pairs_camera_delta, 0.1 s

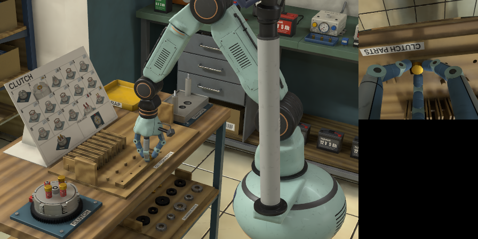R -104 118 1972, -3 89 46, -90 17 -39, 20, tips 0 -22 147, 15 8 147, -14 8 147. Base. Camera 1049, 3 -89 -46

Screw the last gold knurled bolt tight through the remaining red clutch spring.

position x=+0 y=+1 z=+1 rotation rx=+0.1 ry=+0.0 rz=+0.0 grip=-19 thumb thumb_x=+0 thumb_y=+10 thumb_z=-4 index index_x=-12 index_y=-6 index_z=-7 middle middle_x=+12 middle_y=-7 middle_z=-7 | base forward=+0 left=+0 turn_left=+0.0
